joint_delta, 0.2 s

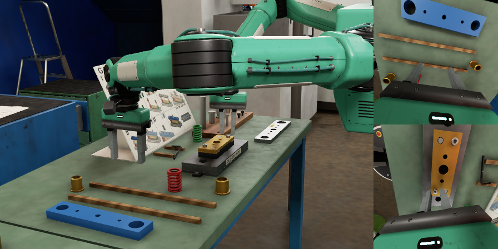R joints 108 22 -121 112 -84 61 158, 499 -58 81, 1 1 -100, 96 26 2, 22. L joints 99 59 -107 99 -87 80 -51, 596 371 121, 1 0 -100, 100 0 1, 68. Torso joints 651. Base. Camera -46 1349 513, 42 -87 -26, -90 -43 -3

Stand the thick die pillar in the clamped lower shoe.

R528531506491537521448514 L501500500500500501501500 B500500500
